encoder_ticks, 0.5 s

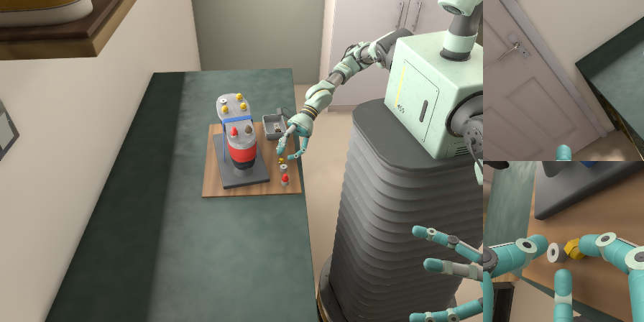R joints -25 60 -9 134 -148 29 0, 376 -239 47, 69 54 -49, -38 -30 -87, 33, tips 0 -24 147, 21 12 147, -21 12 147. L joints -4 45 68 120 -103 95 -141, 359 477 370, 89 -45 -7, -45 -89 -2, 142, tips 0 82 147, 71 -41 147, -71 -41 147. Torso joints 404. Base. Camera 679 778 927, -11 -75 -65, -98 20 -6
1769,2735,1945,3570,364,2375,2050,33,0,-24,147,21,12,147,-21,12,147,2002,2565,2823,3412,873,3126,441,142,0,82,147,71,-41,147,-71,-41,147,404,0,0,2048

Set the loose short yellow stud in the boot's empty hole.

1828,2702,1894,3545,352,2399,2028,33,0,-24,147,21,12,147,-21,12,146,2002,2565,2823,3412,873,3126,441,142,0,82,147,71,-41,147,-71,-41,147,404,0,0,2048
